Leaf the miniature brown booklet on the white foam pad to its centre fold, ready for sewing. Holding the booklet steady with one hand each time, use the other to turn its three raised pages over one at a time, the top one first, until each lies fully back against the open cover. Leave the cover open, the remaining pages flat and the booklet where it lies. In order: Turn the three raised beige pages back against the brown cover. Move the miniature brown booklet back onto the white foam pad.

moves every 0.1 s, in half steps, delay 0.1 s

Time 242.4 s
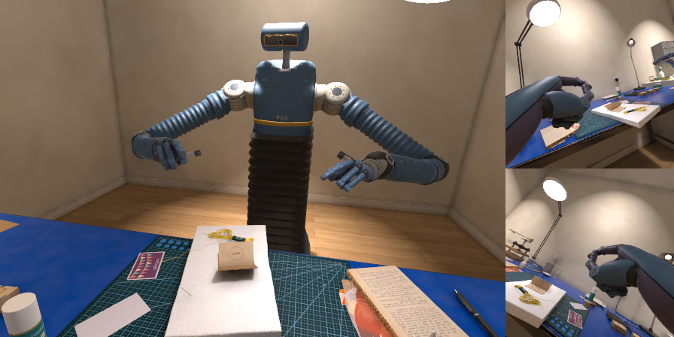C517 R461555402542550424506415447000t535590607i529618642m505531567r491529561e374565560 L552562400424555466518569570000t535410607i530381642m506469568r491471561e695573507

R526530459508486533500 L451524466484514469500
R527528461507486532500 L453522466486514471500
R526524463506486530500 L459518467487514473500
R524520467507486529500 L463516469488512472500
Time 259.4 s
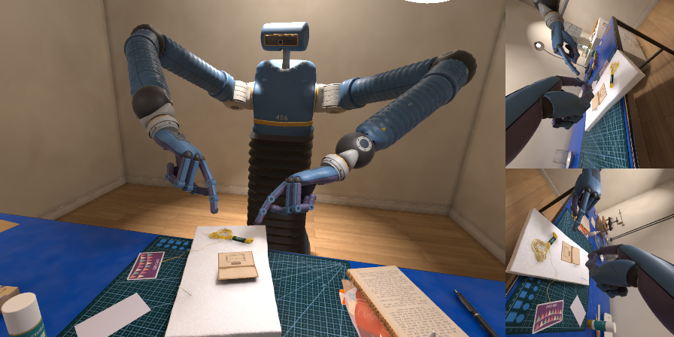C517 R467555371493592461588487455000t535590607i529618642m505531567r491529561e409460505 L529568372475585454592536516000t535410607i530382642m506469568r491471561e658479460

R458468564494500499500 L536444553
R462476554496500498500 L533454550
R469478544497500499500 L529460543e531478525
R478486532497500499500 L522470533e522482519
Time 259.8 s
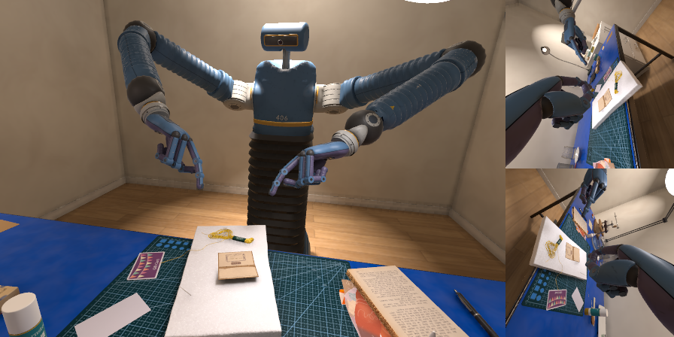C517 R458549384494590457588484455000t535590607i529618642m505531567r491529561e397455519 L537557383475585454592536517000t535410607i530382642m506469568r491471561e669472468

R487490521 L516482523e507482510
R493494512 L507488514e498484504
Le492490498
hold
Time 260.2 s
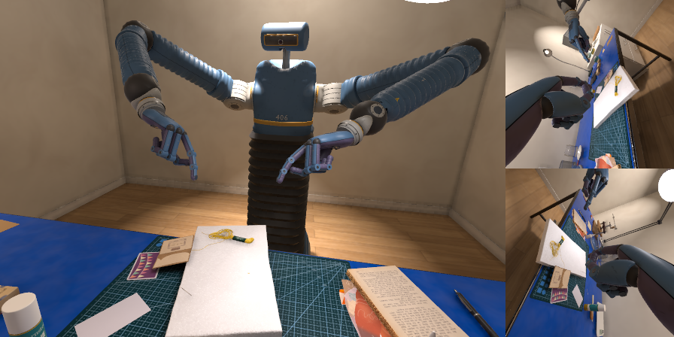C517 R455547389494589455588483455000t535590607i529618642m505531567r491529561e393454525 L541552388475586455592536517000t535410607i530382642m506469568r491471561e674470472

hold
hold
R499496503
hold
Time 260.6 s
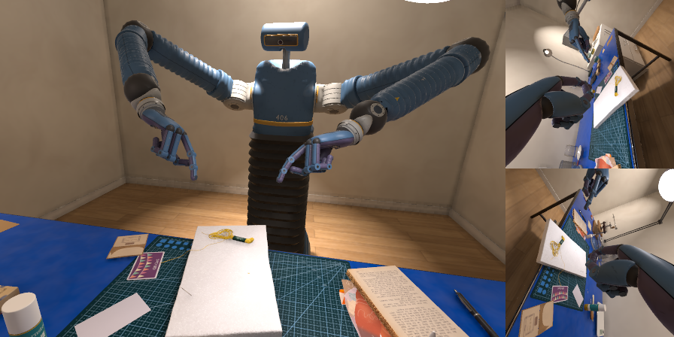C517 R455547389494589456588483455000t535590607i529618642m505531567r491529561e393454525 L540552388475586455592535517000t535410607i530382642m506469568r491471561e674470472

L501498502
hold
hold
hold
R495498503 L494498502500502500500
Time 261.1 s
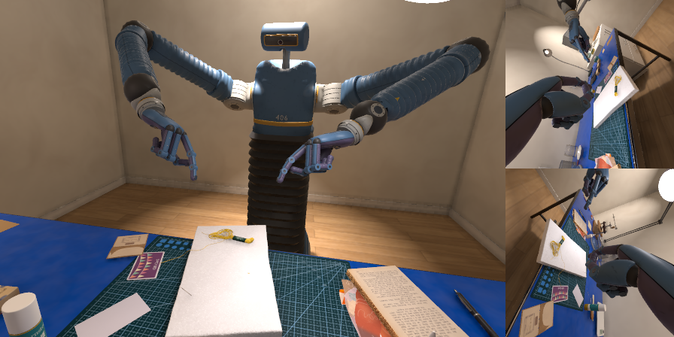C517 R455547389494589456588483455000t535590607i529618642m505531567r491529561e393454525 L541553388475586455592535517000t535410607i530382642m506469568r491471561e674469472

R489500505499502498500 L484498501499504498500
R478502507499504498500 L467496501499508498500
R468506509499506496500 L451496502501512497500
R455510508499508496500 L435496503499514496500
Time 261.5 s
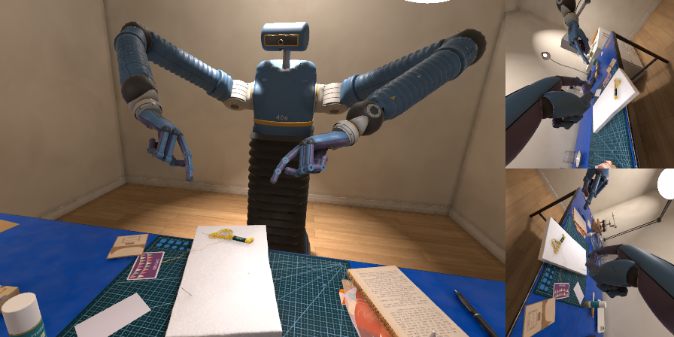C517 R452548389494589455587482454000t535590607i529618642m505531567r491529561e391455526 L536553387474586456593535512000t535410607i530382642m506469568r491471561e668464471

R443514509498508497500 L420500503498512494500
R439518509498508497500 L407508502499512496500
R436520509499508496500 L401510499498512497500e381486469
R435522507501506497500 L398512498498514497500e379498470
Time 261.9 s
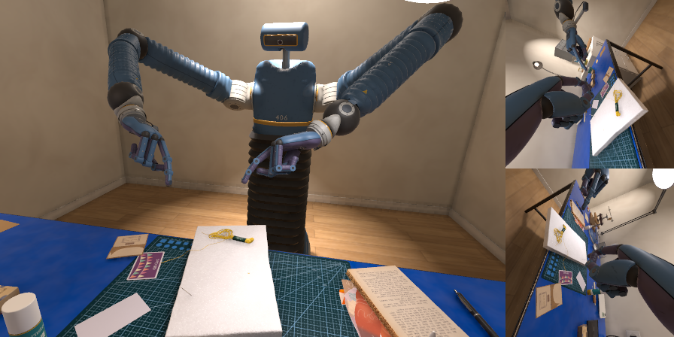C517 R439552391495589455583479449000t535590607i529618642m505531567r491529561e385459531 L518554387472587458595532503000t535410607i530382642m506469568r491471561e644449466

R437524506499506498500 L398518496499514498500e380508472
R438528505498508497500 L401520492499512498500e385520471
R442530503498508497500 L405524487498512497500e390532472
R445536501501508497500 L407532483498514497500e392548471
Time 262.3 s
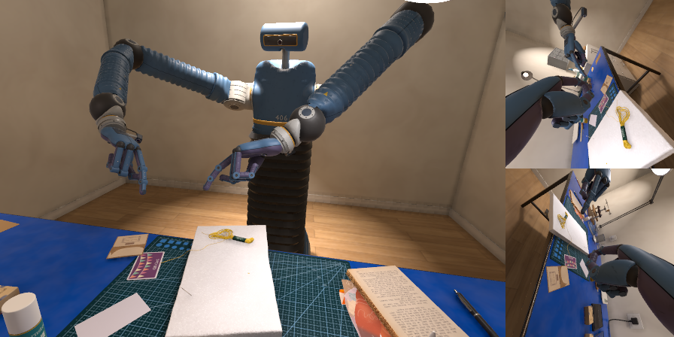C517 R425558392495589455580477445000t535590607i529618642m505531567r491529561e379468535 L495559385470587460595529493000t535410607i530382642m506469568r491471561e620449461

R450544500501508497500 L409538479498514497500e397560472
R458546494498506497500 L413540474499512498500e405572472
R465548494498506497500 L419542472499512498500e411578475
R477552494498508497500 L432544473498512497500e420584477
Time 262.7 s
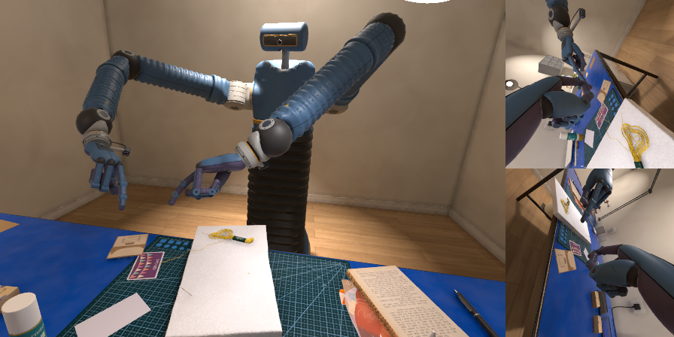C517 R414569391495589455576474441000t535590607i529618642m505531567r491529561e374478537 L475568380469588463595527484000t535410607i530382642m506469568r491471561e599459456

R490546492498508497500 L443540473498512497500e430584482
R498544494499508498500 L457542476499512498500e441586484
R504532492499508498500 L464536476499514498500e446578488
R508524494498506497500 L477526479498512497500e454570492
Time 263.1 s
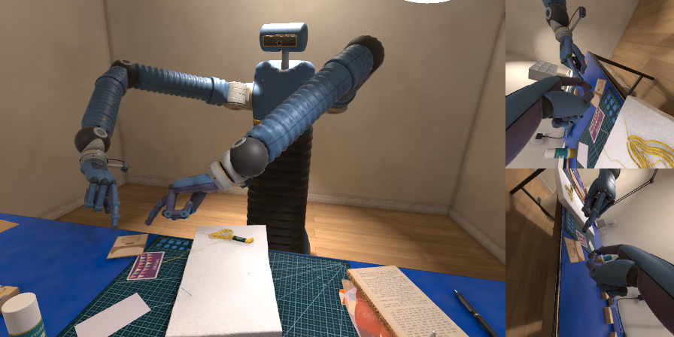C517 R412580389494589455572472436000t535590607i529618642m505531567r491529561e373487535 L463578374468588466594524474000t535410607i530382642m506469568r491471561e585474452

R509518499498506497500 L483520485498510497500e464566493
R508514502 L491516489499508498500
R509502499500502500500 L496506493
R504506502 L500506500498502501500
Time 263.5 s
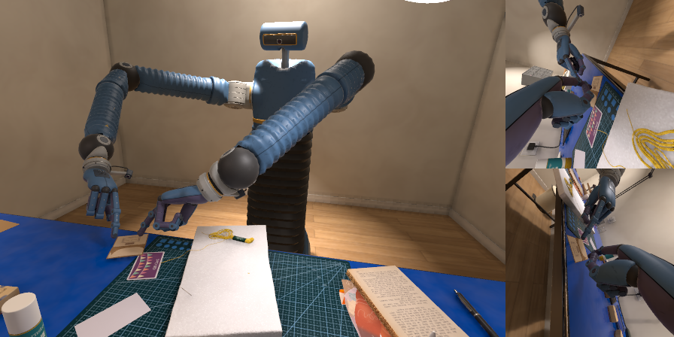C517 R413584388494589454569470434000t535590607i529618642m505531567r491529561e374489534 L459582371468589468592522467000t535410607i530382642m506469568r491471561e579484451

hold
L503496501500500500500
hold
hold
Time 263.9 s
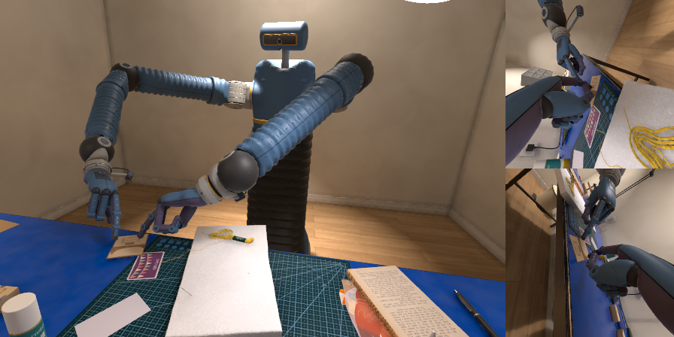C517 R413585388494589454569471434000t535590607i529618642m505531567r491529561e374490533 L459583371467589468592522467000t535410607i530382642m506469568r491471561e579486451

hold
hold
R506494501 L504494502
R507494500 L506494501
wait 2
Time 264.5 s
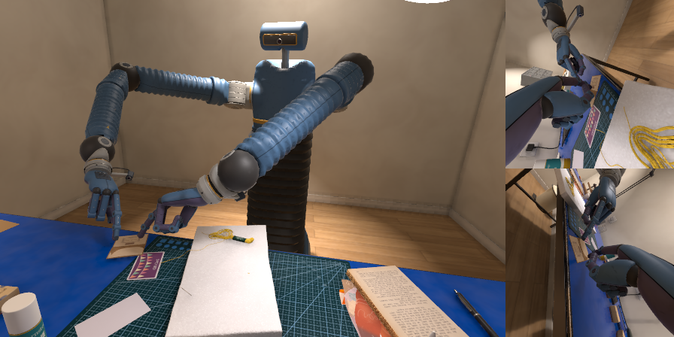C517 R413585388494589454569471434000t535590607i529618642m505531567r491529561e374489533 L459583371467589468592522467000t535410607i530382642m506469568r491471561e579486451

hold
R502504503500502500500 L501506502e493530497
R502514506 L503514501e496542493
R501518504 L503518501e495540496
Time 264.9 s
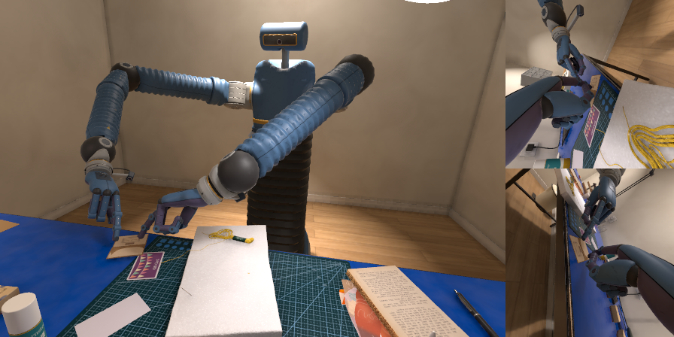C517 R414586388494589455568471433000t535590607i529618642m505531567r491529561e374490533 L459585371467589468592522467000t535410607i530382642m506469568r491471561e579487451

R500506500 L503506501e495532496
R501502502 L502502503
R504500502 L504502502
Ri501500500
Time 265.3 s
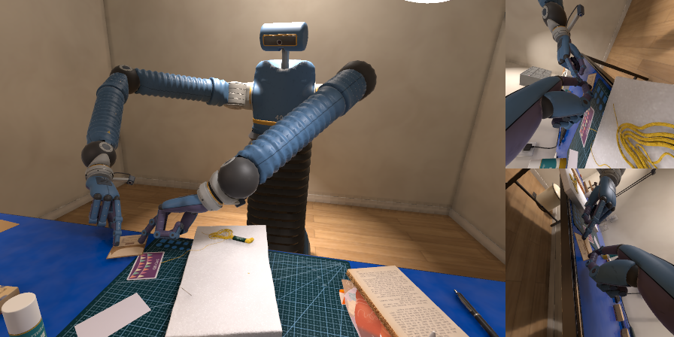C517 R413589388494589455568470433000t535590607i529619642m505531567r491529561e374492533 L459587370467589468592522467000t535410607i530381641m506469568r491471561e581491450

Ri501499500 Li500501501
R501498504500500500500 L501498502e494524499
R501496509 L501498504
R500496514 L500498507
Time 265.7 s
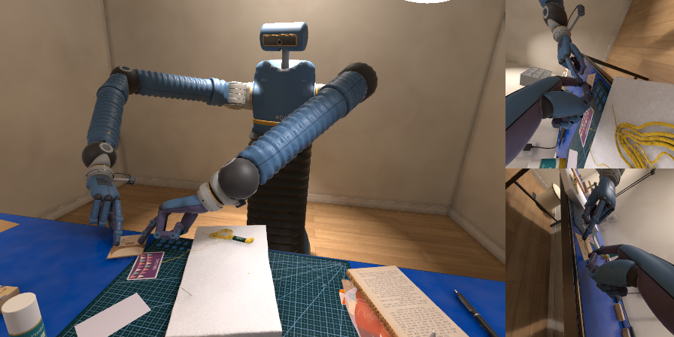C517 R413589389494589454568470433000t535590607i529620641m505531567r491529561e374493533 L459587370467589468592522467000t535410607i529381642m506469568r491471561e582492449

R498494518i502497501 L498498508i501502501e493520500
R497496521 L498498511e496524498
R497496521i501497502 L498498511
R498498523 L498498511i501501500
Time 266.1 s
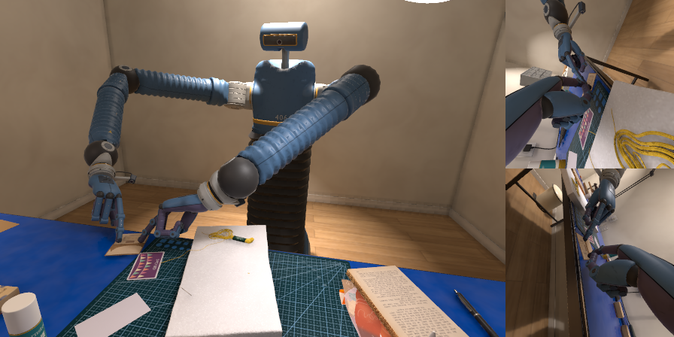C517 R413589392494589454568470433000t535590607i530619641m505531567r491529561e372492536 L459587372467589468592522467000t535410607i529381642m506469568r491471561e584494449

R499496520 L498498508i502503500e493518500
R501496519 L498498508i502502500e494522499
R499496517i501498501 L500498507i501503501
R499496513
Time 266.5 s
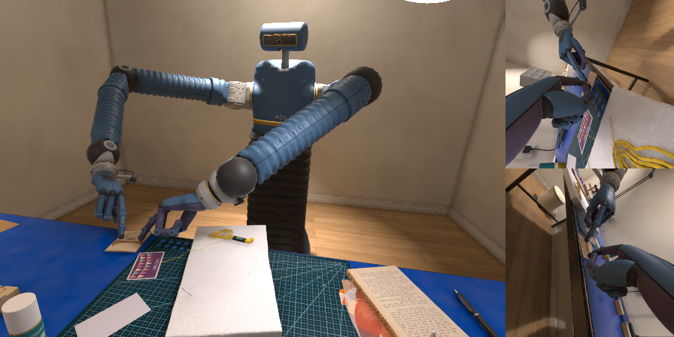C517 R412589396494589454568470433000t535590607i530619642m505531567r491529561e370491539 L458587374467589468592522467000t535410607i530380641m506469568r491471561e585495449

R500498507i500499500 L501498504
R502498503i500499500 Li501504501
Ri500498500 L501498502
Ri500496501
Ri500495502 Li501504502
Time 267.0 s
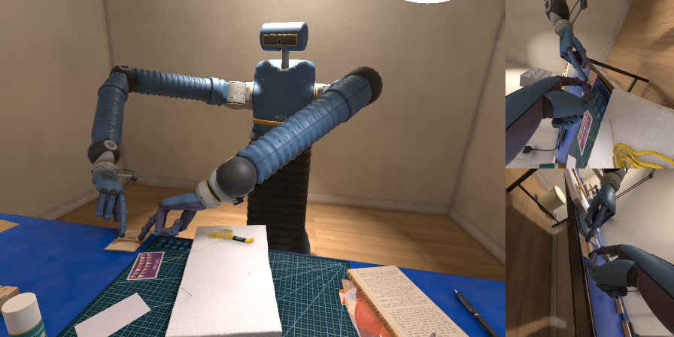C517 R412589397494589454568470433000t535590607i530620641m505531567r491529561e370491541 L458587374467589468592522467000t535410607i530381641m506469568r491471561e586495449

Ri500495502
hold
R501498502i500495501
R502498503
R504498507
R504498509i501495502
R504498509
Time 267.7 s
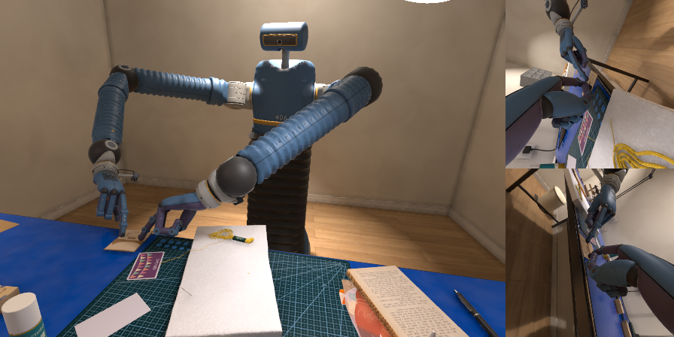C517 R412589398494589454568470433000t535590607i529618641m505531567r491529561e369491541 L458587374467589468592523467000t535410607i530382642m506469568r491471561e586495449

R503498508
R502496506 L501498502i500504501
R503492505 L501494502
R502488503i502496502 L503488501e493512500
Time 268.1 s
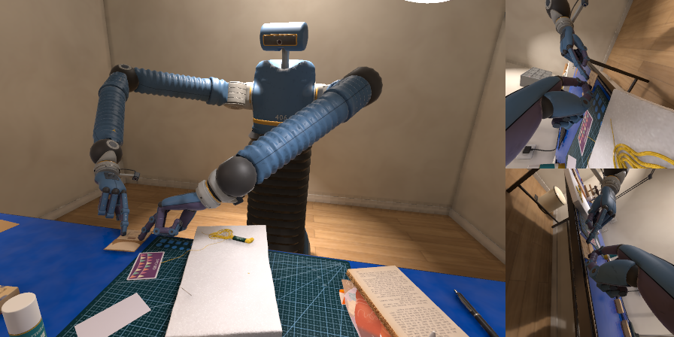C517 R412589399494589454568470433000t535590607i529618642m505531567r491529561e369491542 L458587374467589468592523467000t535410607i530382642m506469568r491471561e586495449

R501480502 L503480501e497512499
R504478502 L504474502i500499500
R508480504500506500500i500500499 L504460502504500495500i500497499e481488503
R511488509501514497500i499503499 L507454500511498491500i500497499e470482506
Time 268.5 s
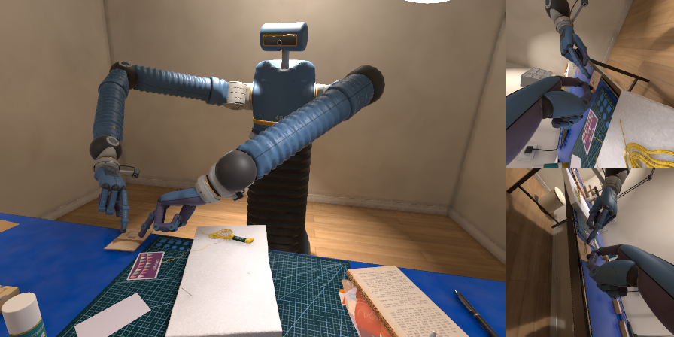C517 R412586400494589454568470433000t535590607i531614644m505531567r491529561e369488542 L458583374468589468592522467000t535410607i530384643m506469568r491471561e587494448

R516492509499522496500i499504499 L504450499514496486500e463480510
R521494510499526496500i499503499 L502450503518496483500e460484512
R529492507498528497500 L498448508518496483500e457488512
R538492506498530497500e527472465 L496448512518496483500e456490513
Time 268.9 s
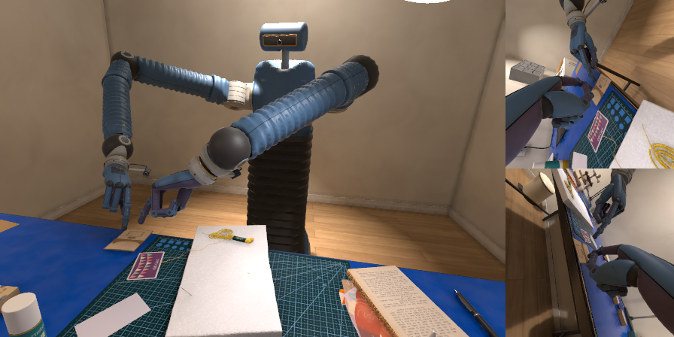C517 R416586401490589455555467423000t535590607i529618642m505531567r491529561e373478539 L459574375478595478595515471000t535410607i530382642m506469568r491471561e583487450

R543494503499530496500e523490466 L492450520518496483500e452496511
R543502503499530496500 L487454523516496484500e449502510
R542500498497528495500e522504461 L483456526516496484500e452506511
R540502499497528495500e514522467 L486460526514496486500e458512509
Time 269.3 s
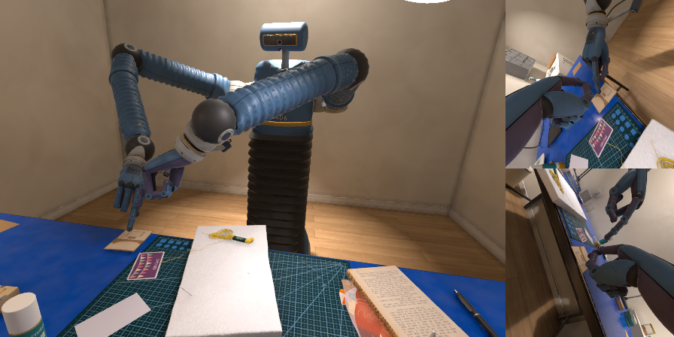C517 R424586402483589457535465413000t535590607i529618642m505531567r491529561e379472533 L457564379490599490597507475000t535410607i530382642m506469568r491471561e576483452

R536506503499528496500e508534473 L486470526513496487500e461522509
R529504504499528496500e503538476 L487474521511496491500e464524504
R522502504498524497500e502536482 L489482517507498496500e471526503
R515500504499516498500e502530484 L495486511503500498500e478522503
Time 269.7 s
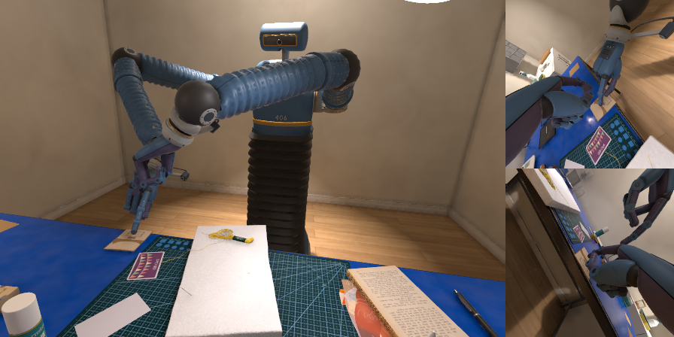C517 R430587402478589460515463408000t535590607i529618642m505531567r491529561e380476529 L454559384499600499598501478000t535410607i530382642m506469568r491471561e570483454

R509498503500508500500e501520490 L500492507e481520501
Re503512491 Le483520499
hold
hold
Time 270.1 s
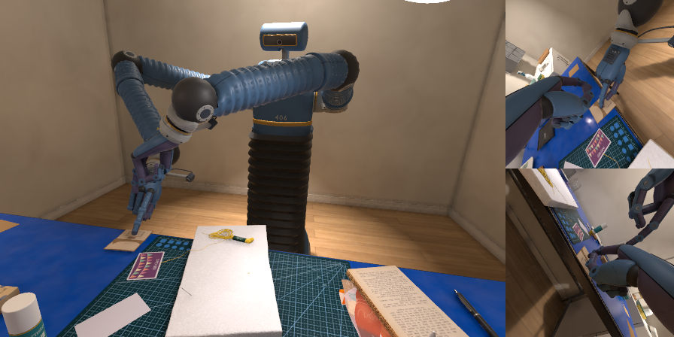C517 R431588403476589462509463408000t535590607i529618642m505531567r491529561e380479527 L453558385499600500598500478000t535410607i530382642m506469568r491471561e569484454

hold
hold
R502494499
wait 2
R501496502
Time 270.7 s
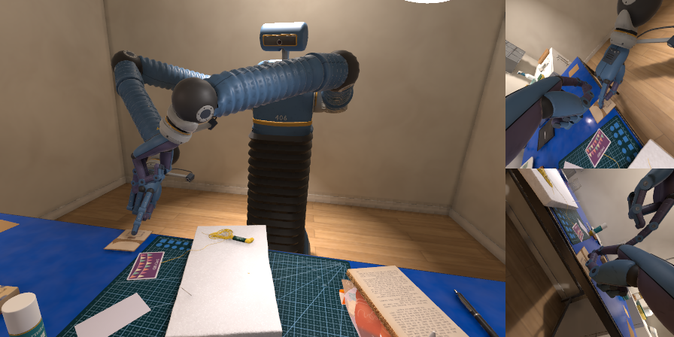C517 R431588402477589462510463408000t535590607i529618642m505531567r491529561e380479527 L453558385499600500598501478000t535410607i530382642m506469568r491471561e570484454

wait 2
Lt500509510i499501500m500501505
Lt497532527i497503500m500500526r500500501
Lt489576537i495505500m500468562r500499504
Lt483596522i495505500m500434564r500498507
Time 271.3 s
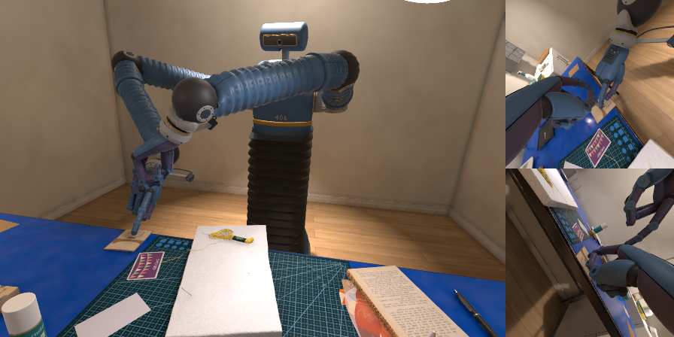C517 R431588402477589462510463408000t535590607i529618642m505531567r491529561e380479527 L453558385499600500598501478000t533431628i527385642m506471588r491471562e570484454

Lt485574504m501426539r500497507
Lt491542493r500498505
Lt496518494m501480500
hold
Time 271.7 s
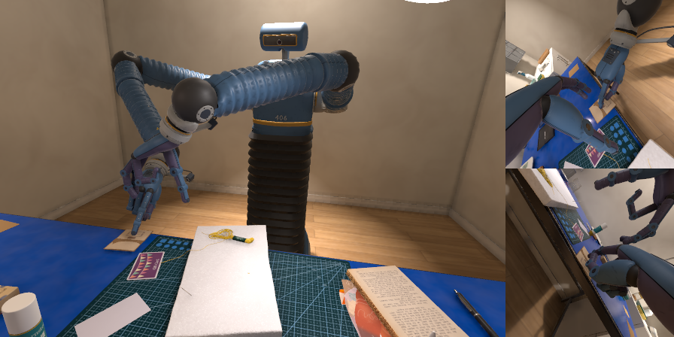C517 R431588402477589462510463408000t535590607i529618642m505531567r491529561e380479527 L453558385499600500598501478116t516522641i523389642m506394642r491469570e570484454

Lm500497500
hold
Lt500494502i500501500m500501500
R500502500 Lt500488503i500505500m500505500
R496510498e495530496 Lt500488502i500508500m500508500
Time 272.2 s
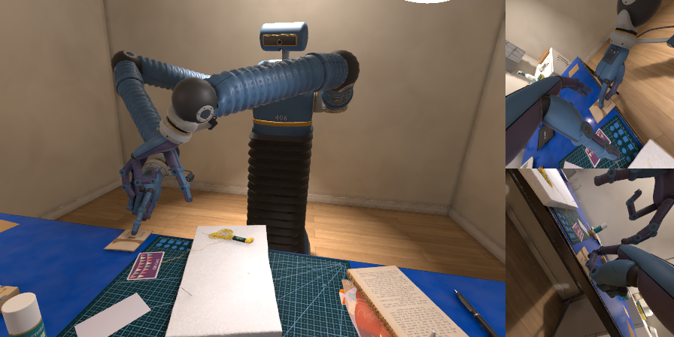C517 R431588402477589462510463408000t535590607i529618642m505531567r491529561e380479527 L453558385499600500598501478116t515526639i523389642m506390642r491468571e570484454

R496512498e490542499 Lt500492501i500510500m500510500
R498510501e488542503 Lt500496502i500510500m500511500
R501502502497500499500 Li500505500m500505500
R502502503e496526498 Li500505500m500505500
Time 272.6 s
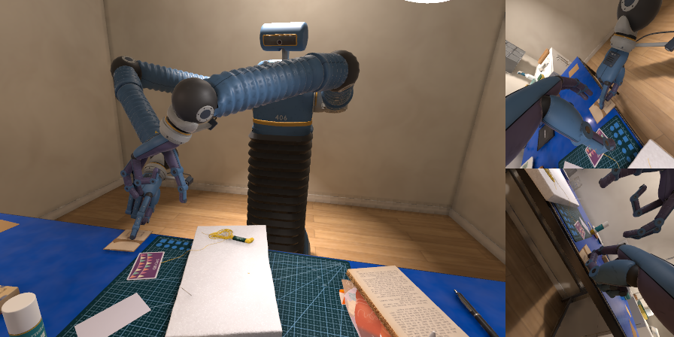C517 R430590402477589462510463408000t535590607i529619642m505531567r491529561e378485528 L453558385499600500598500478097t515513642i523401642m506402642r491468571e569484454

Re496526501 Lt500493503r500500499
R502498506i501498501e492528506 Lt499499501i500501500m500501500r501500500
R502498511e493524504 Li500501500m500501500
R504498514e491524508 Lt500502499
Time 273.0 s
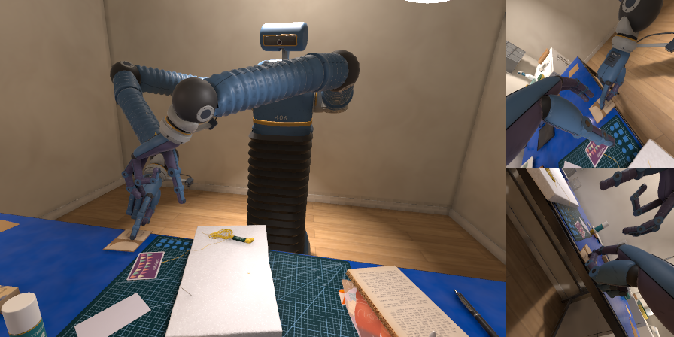C517 R430591402477589461509462408000t535590607i529620641m505531567r491529561e376489530 L453558385499600500598501478088t515509645i523406642m506406642r491468570e570484454

R506498516i500497501e491526508
R506496516i500496501e493522507 Lr499500500
R506500516e493524507
R504496514e491522511
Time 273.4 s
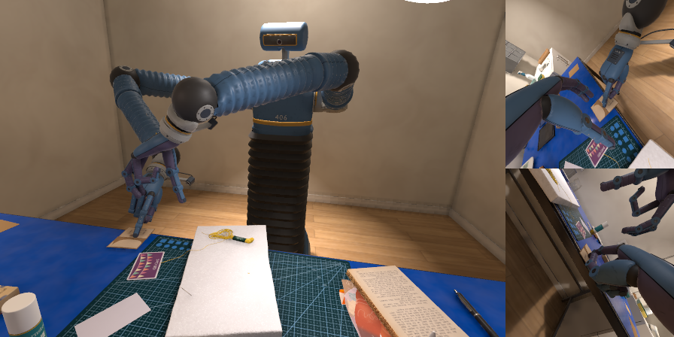C517 R431591405477589461509462408000t535590607i529620641m505531567r491529561e374493533 L453558385499600500598500478090t515511644i523406642m506407642r492469571e569484454

R504496517i500496502e491528511
R504498514e494524506
R504498509e498516501
R502494506i501494502e502506496
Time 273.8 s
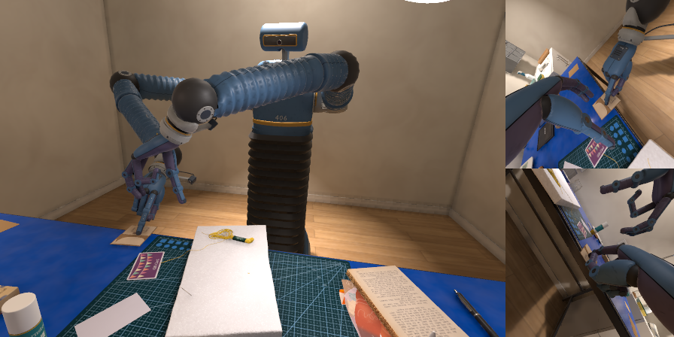C517 R432591408477589461509462408000t535590607i529621641m505531567r491529561e371498537 L453559385499600500598500478090t515511644i523406642m506407642r491469571e570484454

Re501506497
hold
Ri501495501
hold
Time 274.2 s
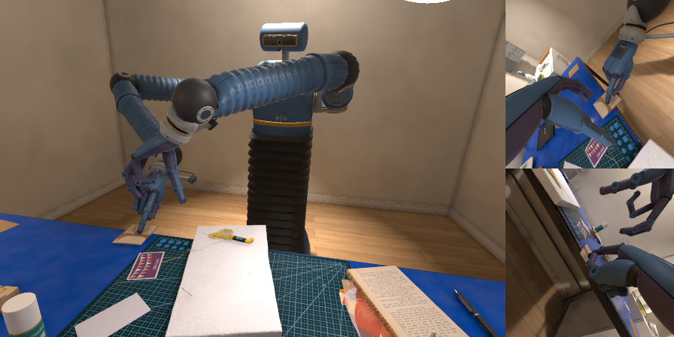C517 R432591408477589460509461408000t535590607i530619642m505531567r491529561e371499537 L453558385499600500598501478090t515511644i523406642m506407642r491469571e570484454

hold
L493498504500498500500
L481500508e468526507
Ri500496502 L464508514500496500500e460546505
